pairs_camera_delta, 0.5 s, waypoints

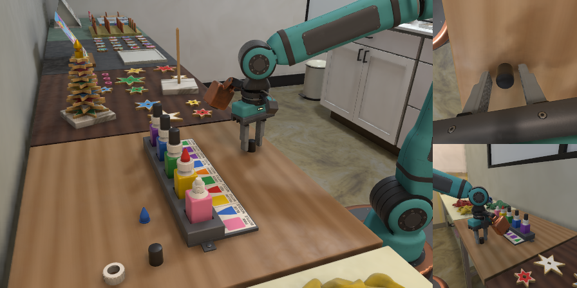R 94 -1 982, -1 90 44, -80 26 -54, 39. Base. Camera 454, 2 -90 -44

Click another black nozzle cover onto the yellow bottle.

position x=-1 y=-4 z=-2 rotation rx=+0.0 ry=-2.2 rz=-1.2 grip=-27
